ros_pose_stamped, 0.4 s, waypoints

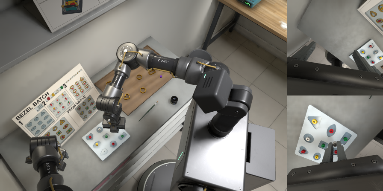R 456 -96 71, 0 0 -100, -97 -24 0, 12. L 603 193 190, 0 0 -100, 0 -100 0, 110. Base. Camera 223 358 1267, 11 -51 -86, -96 -27 4
right_pose: {position: {x: 0.4556, y: -0.0964, z: 0.0713}, orientation: {x: 0.787, y: -0.616, z: 0.000, w: 0.002}}
right_gripper: {position: 0.0122}
left_pose: {position: {x: 0.6027, y: 0.1932, z: 0.1903}, orientation: {x: 1.000, y: 0.000, z: 0.000, w: 0.000}}
left_gripper: {position: 0.1100}
base: {forward: 0.0000, left: 0.0000, turn_left: 0.000}

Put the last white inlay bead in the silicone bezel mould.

right_pose: {position: {x: 0.4780, y: 0.0038, z: 0.0556}, orientation: {x: 0.788, y: -0.616, z: 0.000, w: 0.000}}
right_gripper: {position: 0.0095}
left_pose: {position: {x: 0.6026, y: 0.1929, z: 0.1904}, orientation: {x: 1.000, y: 0.000, z: 0.000, w: 0.000}}
